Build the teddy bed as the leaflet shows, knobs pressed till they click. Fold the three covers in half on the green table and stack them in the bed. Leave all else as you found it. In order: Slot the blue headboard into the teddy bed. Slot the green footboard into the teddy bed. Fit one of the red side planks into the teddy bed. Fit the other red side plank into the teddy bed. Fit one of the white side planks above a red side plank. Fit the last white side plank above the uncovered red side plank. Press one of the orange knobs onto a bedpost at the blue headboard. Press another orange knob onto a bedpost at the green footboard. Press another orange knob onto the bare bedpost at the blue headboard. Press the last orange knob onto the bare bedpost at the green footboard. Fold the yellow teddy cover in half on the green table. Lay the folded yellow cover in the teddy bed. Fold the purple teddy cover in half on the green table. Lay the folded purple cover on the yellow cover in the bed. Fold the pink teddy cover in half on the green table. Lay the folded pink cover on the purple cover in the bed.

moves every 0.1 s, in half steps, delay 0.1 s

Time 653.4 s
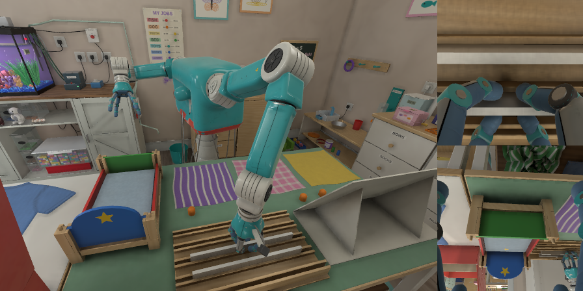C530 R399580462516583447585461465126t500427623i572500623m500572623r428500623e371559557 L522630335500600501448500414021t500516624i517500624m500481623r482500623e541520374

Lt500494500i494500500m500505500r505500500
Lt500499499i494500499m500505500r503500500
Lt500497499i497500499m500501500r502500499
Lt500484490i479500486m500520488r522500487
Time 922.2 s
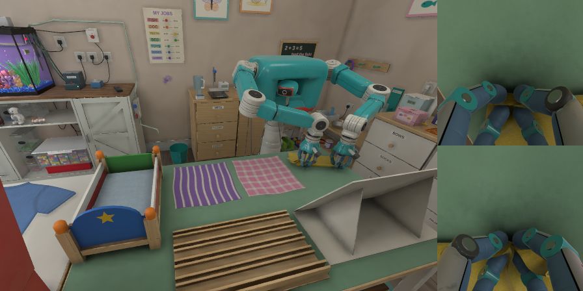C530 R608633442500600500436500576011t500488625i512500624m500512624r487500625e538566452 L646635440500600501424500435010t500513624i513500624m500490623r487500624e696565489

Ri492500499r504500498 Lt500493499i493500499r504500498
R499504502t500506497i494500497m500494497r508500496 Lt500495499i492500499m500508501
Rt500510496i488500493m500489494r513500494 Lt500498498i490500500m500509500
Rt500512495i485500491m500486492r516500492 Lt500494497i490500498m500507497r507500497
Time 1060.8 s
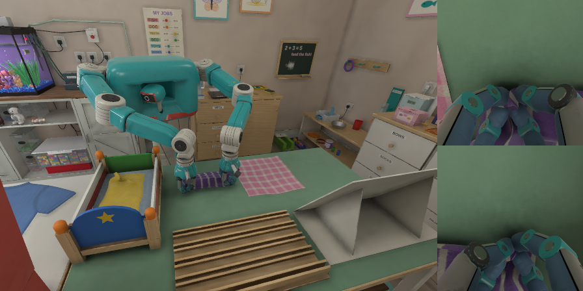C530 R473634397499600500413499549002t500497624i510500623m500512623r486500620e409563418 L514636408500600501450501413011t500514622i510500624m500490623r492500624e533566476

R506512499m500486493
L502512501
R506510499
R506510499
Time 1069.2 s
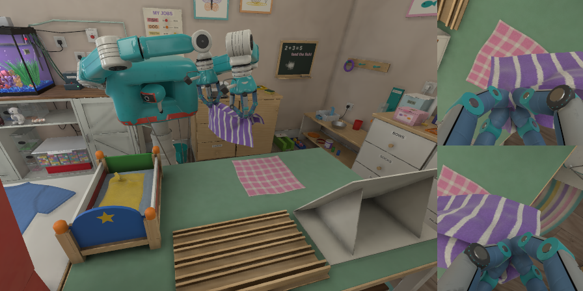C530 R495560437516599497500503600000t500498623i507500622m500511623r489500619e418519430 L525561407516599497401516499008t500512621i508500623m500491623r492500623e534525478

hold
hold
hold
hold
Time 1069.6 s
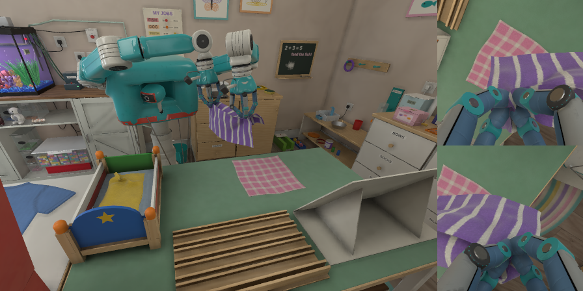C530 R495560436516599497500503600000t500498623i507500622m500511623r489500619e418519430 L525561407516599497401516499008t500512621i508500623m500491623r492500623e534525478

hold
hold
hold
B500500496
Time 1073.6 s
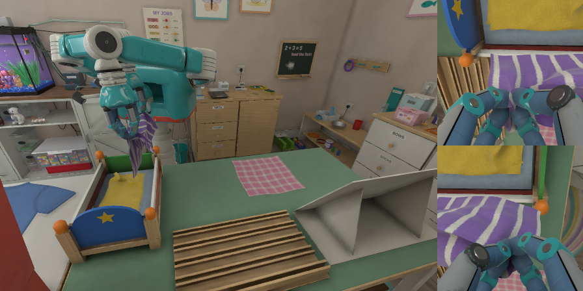C530 R434560408512599488556503583000t500497623i507500622m500511623r489500619e368519448 L442561367512599488418516555008t500512621i508500623m500491623r492500623e491525421

hold
hold
hold
hold
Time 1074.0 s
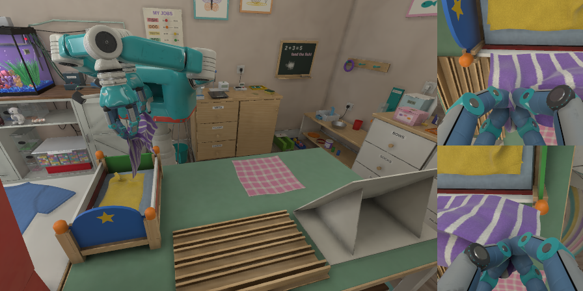C530 R434560408512599488556503583000t500497623i507500622m500511623r489500619e368519448 L442561367512599488418516555008t500512621i508500623m500491623r492500623e491525421

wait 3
R506500495500500497500 L507500497501500496500
R511500488500500493500 L513500492500500493500
R515502482504500488500 L516502484502500490500
R522502476504500483500 L521504481504500483500
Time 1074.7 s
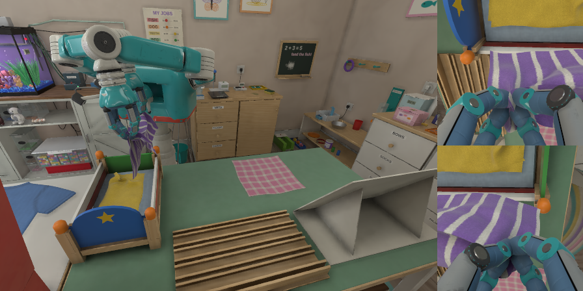C530 R435560407514598488556502583000t500497623i507500622m500511623r489500619e368520447 L443561366515598489418518555008t500512621i508500623m500491623r492500623e489525421

R525504476505498479500 L525506478505498479500
R526506477505498476500 L527508480505498476500
R527508480505498476500 L529508484505500476500
R528510485506500477500 L529510491505500476500
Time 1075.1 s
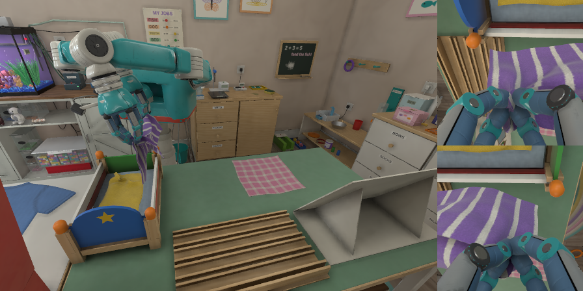C530 R440561402529595492555490583000t500497623i507500622m500511623r489500619e369524446 L448563361529595493421528555008t500512621i508500623m500491623r492500623e479525422

R530514492505500479500 L530514499504500481500m500528479
R531518497504498483500 L531520505503500485500
R535526503504498488500 L534530507504498488500
R535536505504500491500 L533536509505498489500
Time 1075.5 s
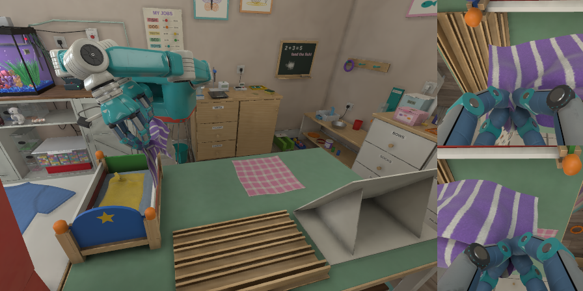C530 R445564401543590497552478583000t500497623i507500622m500511623r489500619e368530445 L454565360543590496426538556008t500512621i508500623m500491623r492500623e474528422

R527542504503500492500 L526540508504500491500
R518542503503500492500 L517544507503500495500
R510542500 L509544504502500497500
R506542499503498500500 L505542503
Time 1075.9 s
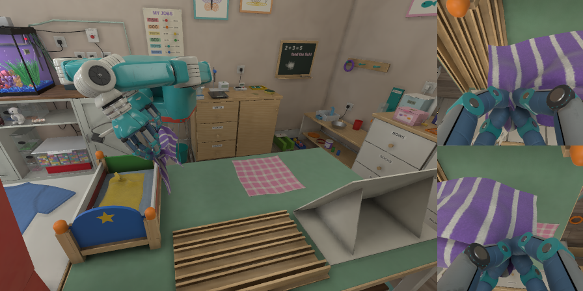C530 R451573402549587499550473582000t500497623i507500622m500511623r489500619e369536444 L459574361549587499428541557008t500512621i508500623m500491623r492500623e478532420

R504538501 L502540504502498501500
R506534499 L505536503
R504528498 L502528504
R504520498 L502518504
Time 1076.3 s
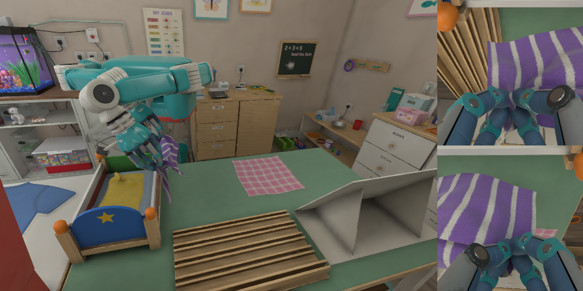C530 R451581402550587501549471582000t500497623i507500622m500511623r489500619e369541443 L460582361549587501428540556008t500512621i508500623m500491623r492500623e478536420

L503510502
hold
hold
hold
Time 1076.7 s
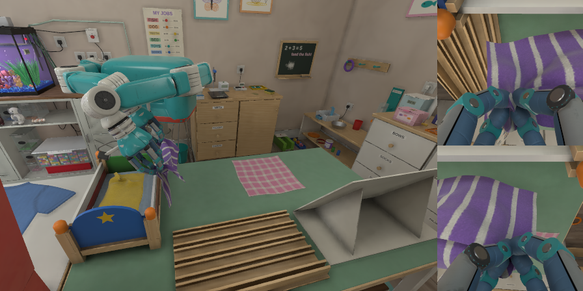C530 R451584402550587501549471582000t500497623i507500622m500511623r489500619e368542443 L460585361549587501428540556008t500512621i508500623m500491623r492500623e478538419

hold
hold
R504500501 L503498507
R503498502 L504496508
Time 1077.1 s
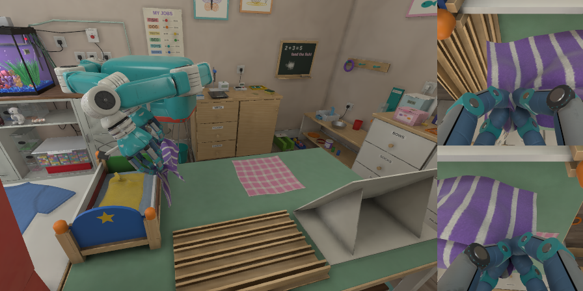C530 R451584402550587501549471582000t500497623i507500622m500511623r489500619e369542443 L460585361549587501428540556008t500512621i508500623m500491623r492500623e478538419

hold
hold
hold
hold
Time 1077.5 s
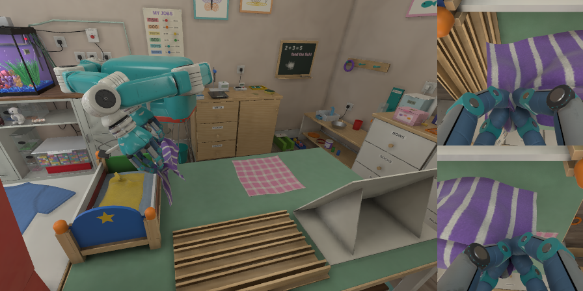C530 R451583402550587501549471582000t500497623i507500622m500511623r489500619e368542443 L460584361549587501428540556008t500512621i508500623m500491623r492500623e479537419

hold
hold
hold
hold
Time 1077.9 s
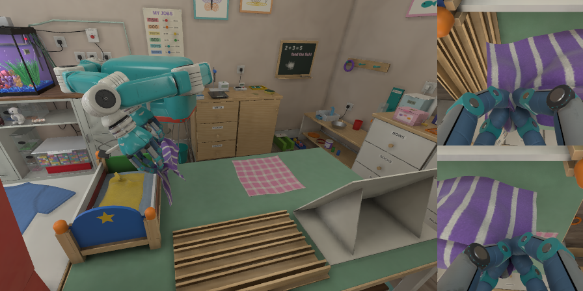C530 R451583402550587501549471582000t500497623i507500622m500511623r489500619e368542443 L460584361549587501428540556008t500512621i508500623m500491623r492500623e479537419

R501504498500500503500 L500506503500500503500
R498508499499500504500 L496510502499500504500
R496514499497500508500 L492514501497502508500
R490518498495500511500 L488518504496502509500
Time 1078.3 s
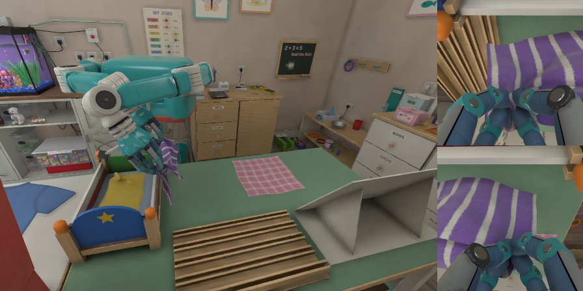C530 R450584402548588501549472582000t500497623i507500622m500511623r489500619e368542443 L459585361548588501427539556008t500512621i508500623m500491623r492500623e479538419

R487522498495500514500 L486522502494500513500
R485522497495502514500 L483524500494500515500
R482524497495502514500 L482524502495502514500
R480522498494500515500 L480524501495502514500
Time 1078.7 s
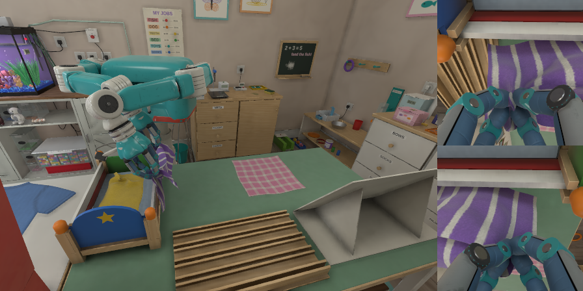C530 R446589402540592497552480583000t500497623i507500622m500511623r489500619e367542443 L455590361540592497424535555008t500512621i508500623m500491623r492500623e482539419

R480522498494500515500 L478522499494502515500
R482522497494500515500 L480522501494500515500
R481522496494500515500 L480520498494500515500
R479520495496500517500 L478520497493500517500
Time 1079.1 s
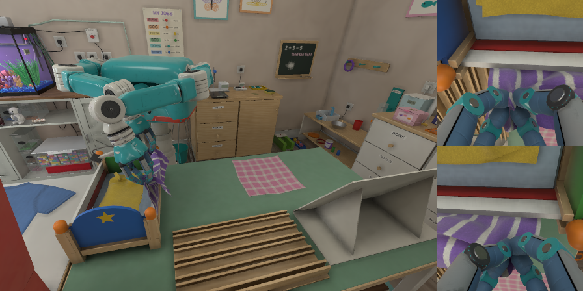C530 R441594401529595493554490584000t500497623i507500622m500511623r489500619e366541443 L450595361530595493421529555008t500512621i508500623m500491623r492500623e485542419

R477518494494500515500 L477520498493502517500
R480518493493500517500 L478520497494502515500
R479518492493502517500 L476518495494500515500
R476520493494502515500 L475520497496500517500
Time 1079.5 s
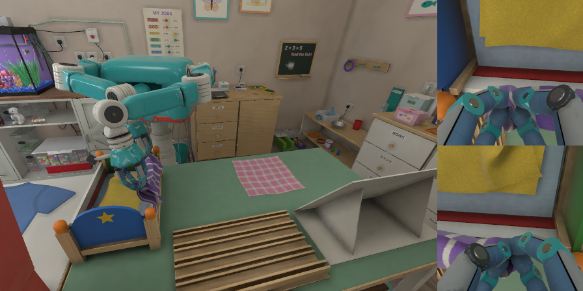C530 R435598400518598489555500584000t500497623i507500622m500511623r489500619e366540443 L444599359518598488419522554008t500512621i508500623m500491623r492500623e486544418

R477518494494500515500 L476518495494500515500
R477518494494500515500 L476518495494500515500
R477518494495500514500 L475518497494502515500
R476518493496500512500 L475518497494502513500
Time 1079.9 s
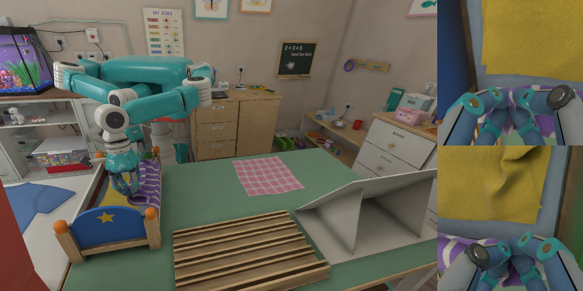C530 R429602399506598484555510583000t500497623i507500622m500511623r489500619e366540443 L438603358507599484416514553008t500512621i508500623m500491623r492500623e487547418

R476518493496500512500 L475518494495500511500
R475518494495500511500 L475518494495500511500
R476518495495500511500 L476516495495500511500
R477518494495500511500 L475516497495500511500
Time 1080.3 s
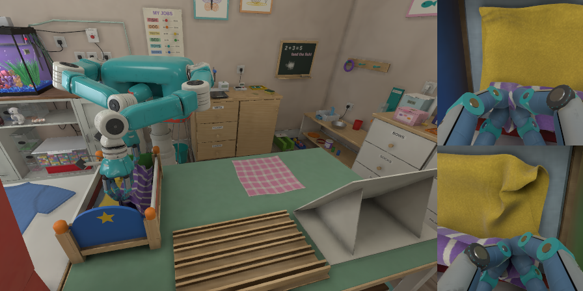C530 R423606397498598481553518583000t500497623i507500622m500511623r489500619e365540442 L431607356498598480416509553008t500512621i508500623m500491623r492500623e486550419

R479516495495500511500 L478516497495500511500
R482512495496500509500 L482514497496500509500
R488508496498500506500 L488510499498500506500
R492506497499500504500 L490506500498500506500
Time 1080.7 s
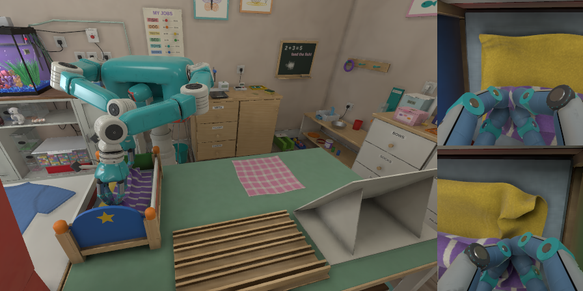C530 R417609396490597477552525582000t500497623i507500622m500511623r489500619e364541442 L426611355491597477415504553008t500512621i508500623m500491623r493500623e484553419

R497504498
R501502498499500502500
R503500500
hold
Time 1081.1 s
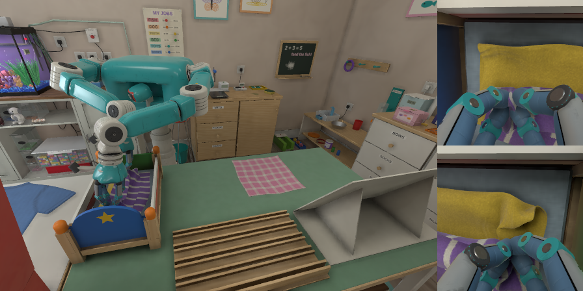C530 R415610396488597477551526582000t500497623i507500622m500511623r489500619e363541442 L424611355488596476415502553008t500512621i508500623m500491623r493500623e484554419

hold
R503500500 L502500501
R498502499499500502500 L497502500
R497504498 L496504499499500502500
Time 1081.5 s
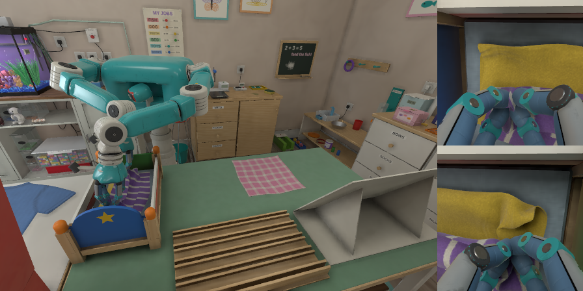C530 R415610396488596476551526582000t500497623i507500622m500511623r489500619e363541442 L424611355488596476415502553008t500512621i508500623m500491623r493500623e484554419

R495506497499500502500 L494506498
R494506498500500503500 L494506498499500502500
R494506498499500504500 L493506500498500503500
R492506497 L493506500
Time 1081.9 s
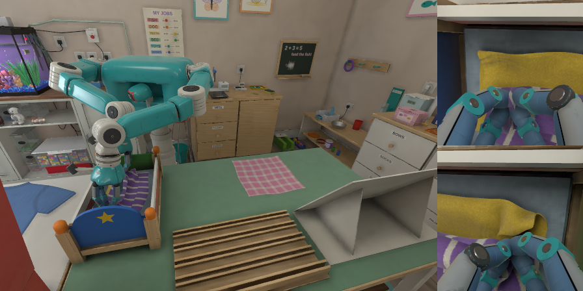C530 R414611395487596476551527582000t500497623i507500622m500511623r489500619e362541442 L422612354487596476415502553008t500512621i508500623m500491623r493500623e482555419

R494506498 L493506500500500503500
R494506498499500502500 L493504500500500503500
R495506497498500503500 L494504498498500503500
R495506497 L496506499
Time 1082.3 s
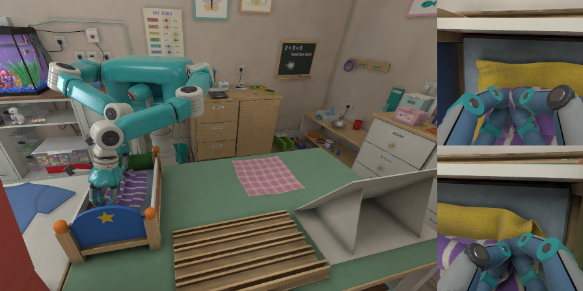C530 R411612395485596475550529581000t500497623i507500622m500511623r489500619e361541442 L420614354486596476415500552008t500512621i508500623m500491623r493500623e480556419

R495506497500500503500 L493506500499500502500
R492506497500498503500 L493506500500500503500
R492506497498498503500 L494506498499500504500
R494506498498500503500 L494506498
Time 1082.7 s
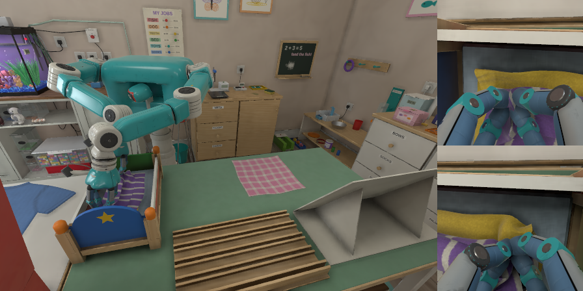C530 R409614394484595475549530582000t500497623i507500622m500511623r489500619e361542442 L418615353484595475415499552008t500512621i508500623m500491623r493500623e478557419

R497504498 L494504501499500502500
R497504498 L497502500
L502502501
hold
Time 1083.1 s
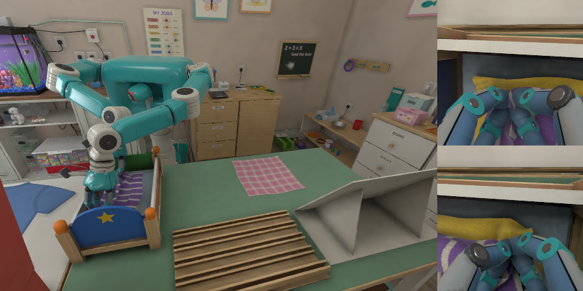C530 R408615394482595474549531581000t500497623i507500622m500511623r489500619e360542442 L416616352483595474415498552008t500512621i508500623m500491623r493500623e476557420

hold
R507500500i475500481 L508500503
R510498502t500513490i482500487m500479486r512500493 L509498504t500489493i480500485m500520485r521500484
R513498502t500496497i500500497m500496495r500500499 L511498505t500500499i498500495m500503495r503500495
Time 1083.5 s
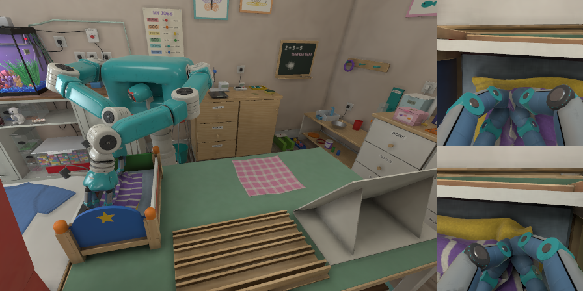C530 R408615394482595474549531581000t500497623i507500622m500511623r489500619e360542442 L417616352483595474415498552008t500512621i508500623m500491623r493500623e477557420

R512498501t500482500i514500501m500510500r490500504 L511498505t500509502i513500500m500489500r487500499
R507498500t500480500i516500501m500513500r488500504 Lt500511502i515500501m500486501r484500500
Rt500481501i517500502m500514501r487500504 Lt500511502i516500501m500485502r483500501
Rt500493500i509500501m500507501r494500501 L503500502t500505501i508500501m500492501r491500501
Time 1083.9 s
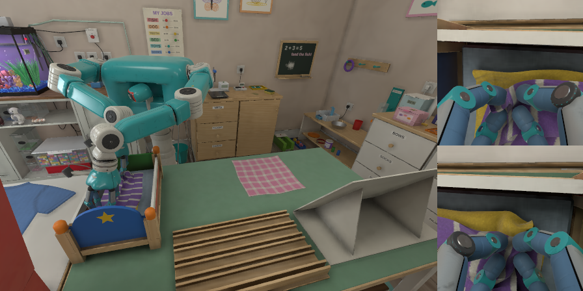C530 R409614394482595474549531581019t500484623i515500622m500516622r482500622e362542442 L418615353483595474415499552021t500519622i516500622m500484622r485500622e479557419

Ri503500501 Lt500501500i503500500m500497500r497500500
Rr501500500 Lr501500500
Rt500501500m500499500 Lt500499500i499500500m500501500
Ri499500500
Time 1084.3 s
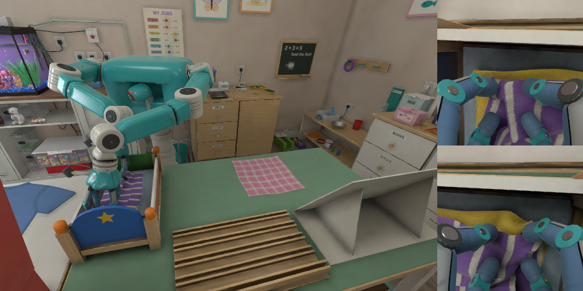C530 R409614394482595474549531581034t500476623i524500623m500523623r477500623e361542442 L418615353483595474415498552034t500523623i524500623m500477623r476500623e479557419

hold
hold
R504494498 L503494502
R504486498 L503486502
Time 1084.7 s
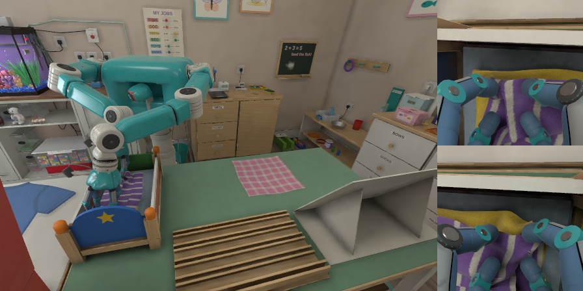C530 R409614394482595474549531581032t500477623i523500623m500523623r477500623e361542442 L418615353483595474415498552032t500523623i523500623m500477623r478500623e479557419

R505476496 L503476502
R505468496 L500468503
R503462495 L500462503
R504458498 L503456502
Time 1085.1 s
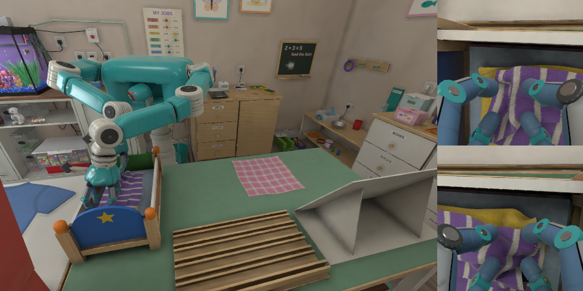C530 R410609393482595474549531581032t500477623i523500623m500523623r478500623e362539442 L418611353482595474415498552032t500523623i523500623m500477623r478500623e480555419

R501454498 L505456503
R501454498 L505454503500498500500
R500456500 L504454505
R496456502501500498500 L505456506
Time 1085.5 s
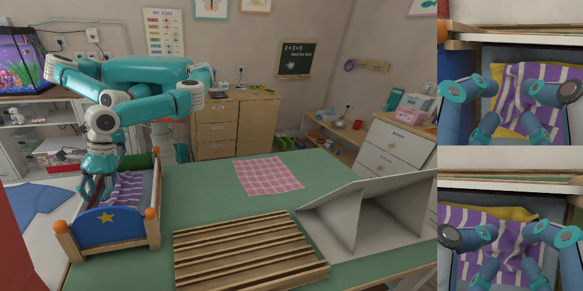C530 R409599393483595474549531581032t500477623i523500623m500523623r478500623e361534442 L419601353483595474415499552032t500523623i523500623m500477623r478500623e481549419

R493456503 L508456506501500498500
R495458504501500498500 L508458506
R493460503 L507460507500500497500
R493466503 L509468509
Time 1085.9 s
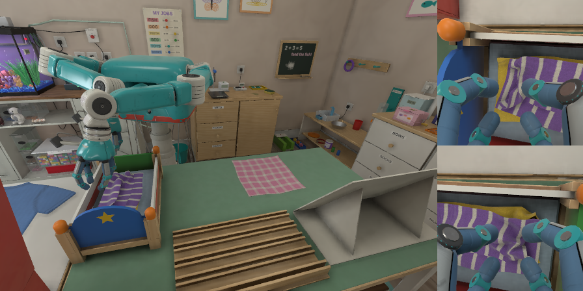C530 R408590394484595475549530582032t500477623i523500623m500523623r478500623e358528443 L419591354484595475414499552032t500523623i523500623m500477623r478500623e482544419

R495476504501500498500 L508476506
R498482503 L507482505
hold
hold
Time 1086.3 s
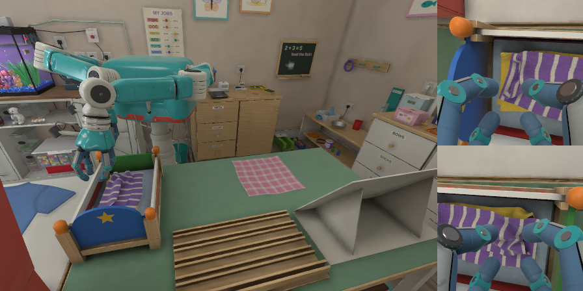C530 R406584395485596475549529582032t500477623i523500623m500523623r478500623e355525444 L420585355485595475414500552032t500523623i523500623m500477623r478500623e483541419

hold
L503500502
hold
R506502499t500496500i504500500m500505500r495500500 L505502503t500504500i505500500m500495500r495500500
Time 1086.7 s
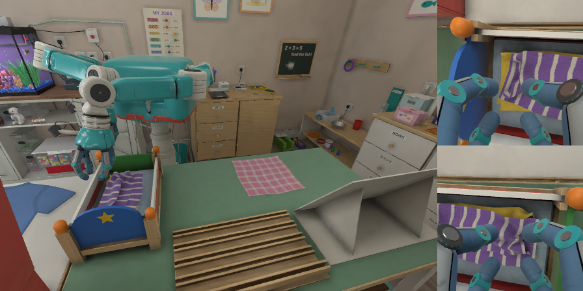C530 R406584395485596475549529582032t500477623i523500623m500523623r478500623e355525444 L420585355485595475414500552032t500523623i523500623m500477623r478500623e483541419

R510504500501500498500 L506506502501500498500
R516510499502500497500m500504500 L510512500t500504500i504500500m500496500
R521514498503500495500 L512518501502500497500
R527518497505500493500 L516524502503500495500
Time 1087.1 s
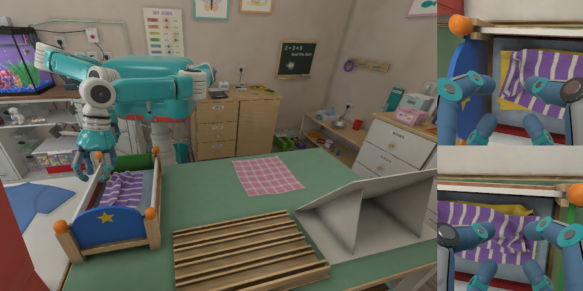C530 R407585395486596476550528582040t500473623i526500623m500527623r473500623e356526444 L421586355486596475414500552040t500527623i527500623m500473623r473500623e483541419

R531522497506500492500 L517526500503500495500
R530524496506500492500 L516528499503500495500
R530526496506500492500 L514528500505500496500
R528528495506500492500 L514528500505500496500
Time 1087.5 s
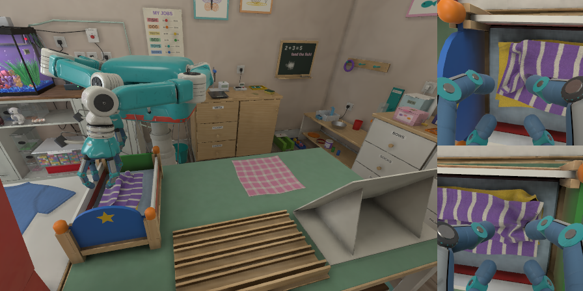C530 R413589394491598480551521583041t500473623i527500623m500527623r473500623e360530443 L424592354489597478414502552041t500527623i527500623m500473623r473500623e482543419

R525528496506500492500 L514528500503500495500
R522528496506502492500 L513528502503500495500
R521528498506500492500 L510528502503500495500
R518528498506500492500 L509528501503500495500
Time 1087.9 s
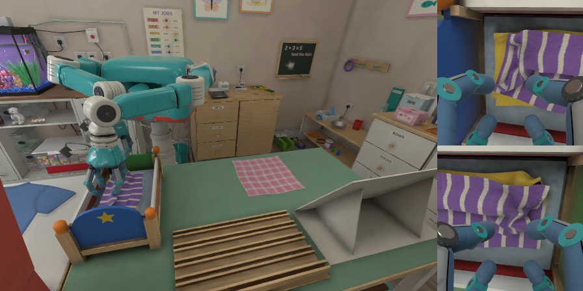C530 R418596394498599485553514584041t500473623i527500623m500527623r473500623e363536443 L427598354493598481415504552041t500527623i527500623m500473623r473500623e481546419

R516528499506500492500 L507528500503500495500
R512528496507500490500 L506530502503500495500
R510530497506500492500 L506528502503502495500
R508532499505500493500 L504530501503502495500
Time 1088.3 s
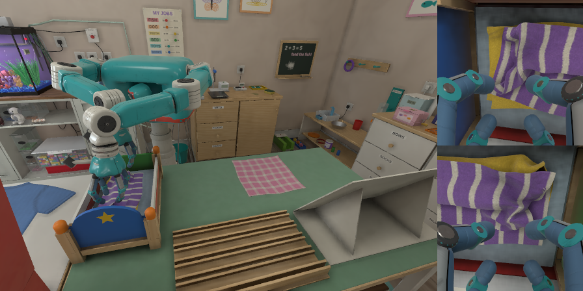C530 R421602393505599490553506584041t500473623i527500623m500527623r473500623e364541442 L428604354496599484415505552041t500527623i527500623m500473623r473500623e477549419

R506532499503500495500 L503530502
R504530498 L502530504
R504532498 L505528503
R504532498 L503526502
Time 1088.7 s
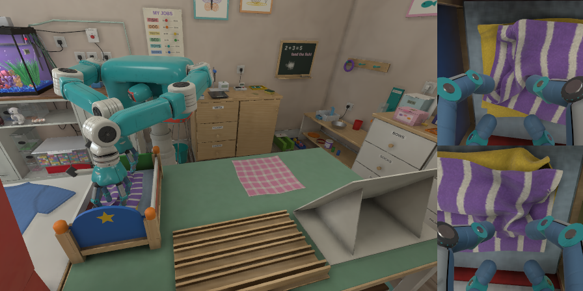C530 R421609393508599493554502584041t500473623i527500623m500527623r473500623e364546442 L428611354499599486415507553041t500527623i527500623m500473623r473500623e474552420

R503528500 L500524503
R503524500 L502522504
R504518498500500500500 L503516502
R504512498 L503508502
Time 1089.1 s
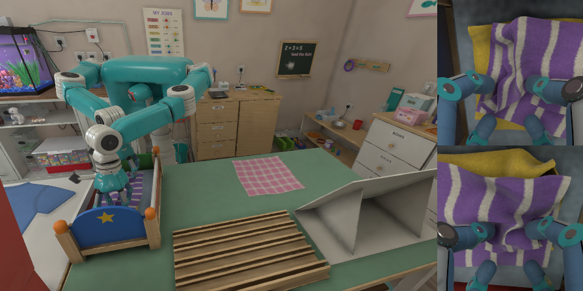C530 R421615393508599493554502584041t500473623i527500623m500527623r473500623e365549442 L428616354499599486415507553041t500527623i527500623m500473623r473500623e473555420

hold
hold
hold
R503502500 L503504502
R503506500 L503508502
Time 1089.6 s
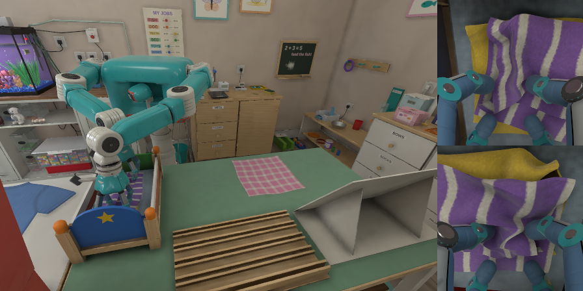C530 R422616393508599493554502584041t500473623i527500623m500527623r473500623e365550442 L428617354499599485415507553041t500527623i527500623m500473623r473500623e473556420

R504508498 L502508504
R504506498 L504506505
hold
hold
